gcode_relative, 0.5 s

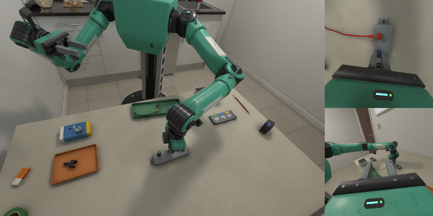R 583 -46 348, -8 99 -7, 100 8 -1, 40. L 679 362 49, -1 -1 -100, 87 50 -1, 13. Camera 991 369 608, -68 -14 -72, -30 95 9

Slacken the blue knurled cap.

T2 G91 G1 X0.3 Y0.3 Z0.1 A0.6 B0.0 C13.2 S25.0
